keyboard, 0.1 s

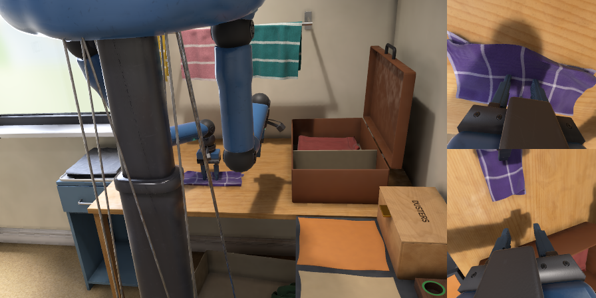R 91 604 1433, -5 95 32, 16 -31 94, 50. L -112 742 1492, 0 100 0, 99 0 -16, 43. Base. Camera 1516, -3 38 92, 100 8 0

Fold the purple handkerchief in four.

L> d1 f1 w1 x3
